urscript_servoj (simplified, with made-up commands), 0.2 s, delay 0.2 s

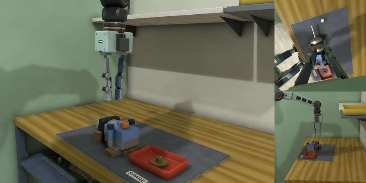R joints -35 35 -14 76 8 70 112, 541 252 141, -1 -1 -100, 100 -2 -1, 27. Torso joints 301. Base. Camera 95 -313 288, 68 71 -19, 72 -69 3
servoj([-0.6123, 0.6173, -0.2405, 1.3231, 0.1418, 1.2299, 1.9601])
rq_move(205)
set_torso([0.301])
set_base([0.000, 0.000, 0.0000])

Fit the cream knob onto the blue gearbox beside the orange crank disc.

servoj([-0.6594, 0.8548, -0.2169, 1.0384, 0.1639, 1.2675, 2.0604])
